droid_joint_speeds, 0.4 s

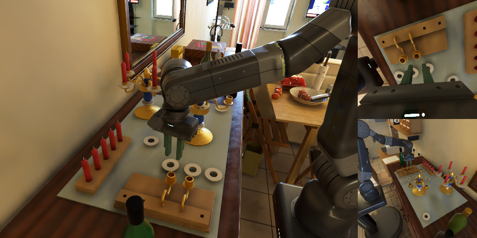R joints -15 25 85 1 70 -63, 521 58 141, 0 3 -100, 98 -22 0, 24. Torso joints 513. Base. Camera 408 521 563, 18 -82 -54, -97 -25 4

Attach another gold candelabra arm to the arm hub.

[-0.34, 0.19, 0.01, 0.03, -0.22, -0.08, 0.78, 0.000, 0.000, 0.000, 0.000]
